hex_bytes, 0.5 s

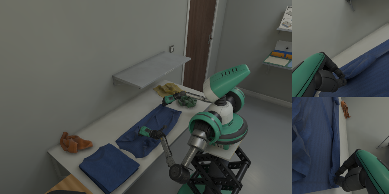R 152 1134 1661, -47 79 40, -82 -22 -52, 0, tips 15 36 125, 18 51 126, 6 45 62, -10 43 56, -22 42 51. L -57 1105 1218, -41 84 35, 70 54 -46, 0, tips 15 -39 125, 17 -53 126, 6 -45 63, -10 -43 56, -22 -42 51. Base. Camera 1170, -1 53 85, 100 2 0

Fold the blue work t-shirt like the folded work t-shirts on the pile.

8B27A48087B275D815FFF8008008008008008008008008008008008008008008007E19FA852860816878FFF800800800800800800800800800800800800800800800800800800
